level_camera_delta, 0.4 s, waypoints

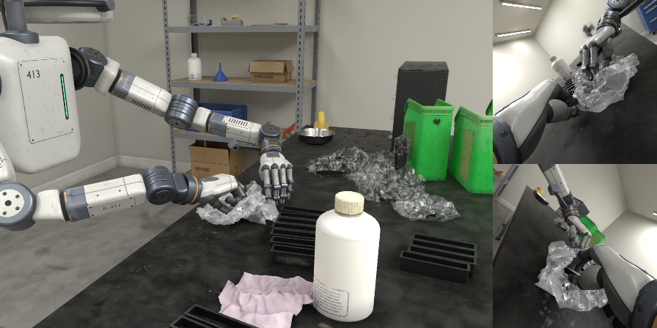R -29 400 939, 47 84 27, 61 -53 59, 8, tips 15 41 125, 24 64 125, 7 65 126, -10 40 66, -22 39 59. L 57 402 1008, 3 86 -51, -4 51 86, 0, tips 15 -45 125, 20 -58 127, 3 -45 124, -12 -47 122, -28 -49 110. Camera 425, 0 29 96, 100 1 0

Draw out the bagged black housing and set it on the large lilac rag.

R500499500500500500492t500506498i500498500m499496499r500500500l500500500 L500500500t504471487i499521492m502504497r500499500l500500500
